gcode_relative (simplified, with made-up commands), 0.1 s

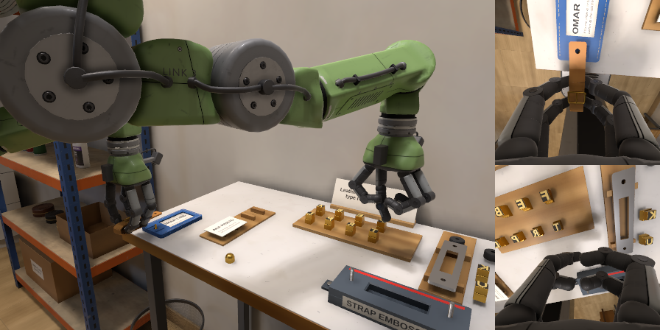R 478 -344 91, 0 0 -100, -24 -97 0, 0, tips 0 1 147, 18 11 109, -18 11 108, -18 -11 109. L 233 92 46, 0 0 -100, 5 -100 0, 9, tips 18 12 146, 18 -13 146, -18 -13 146, -18 12 146. Base. Camera -103 -476 336, 76 59 -27, 61 -79 -1

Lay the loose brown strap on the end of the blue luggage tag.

T2 G91 G1 X-0.7 Y0.4 Z-0.6 A0.0 B0.1 C-0.2 S8.6
T2 M100 (thumb) 0.0 1.0 0.0
T2 M100 (middle) 0.0 -1.0 0.0
T2 M100 (ring) 0.0 1.6 0.5
